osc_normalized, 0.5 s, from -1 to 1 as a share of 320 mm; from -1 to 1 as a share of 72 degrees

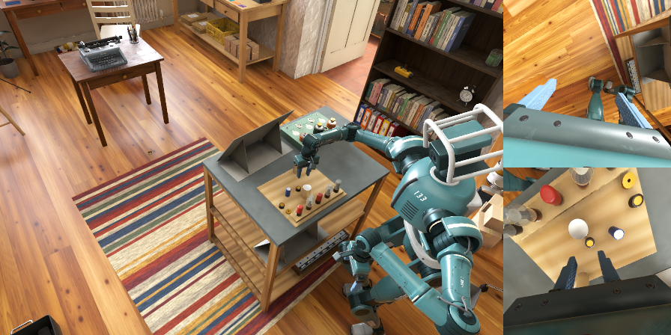R 468 -290 125, 0 1 -100, 93 37 0, 40. L 367 271 208, 0 1 -100, 0 -100 -1, 110. Base. Camera 770 847 1282, -3 -71 -70, -100 -1 5

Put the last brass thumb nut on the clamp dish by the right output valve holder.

[0.153, 0.329, -0.070, 0.000, 0.000, 0.364, 0.28, 0.000, 0.000, 0.000, 0.000, 0.000, 0.000, -1.00, 0.000, 0.000, 0.000]
